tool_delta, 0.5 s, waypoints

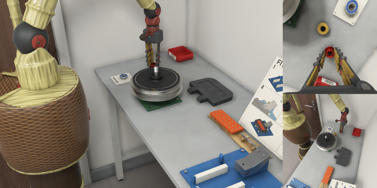R 22 829 1639, -1 100 -1, -80 0 60, 32. Base. Camera 874, -3 53 85, 100 5 0

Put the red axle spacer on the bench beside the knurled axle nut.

R500499511500499499516 B500500500
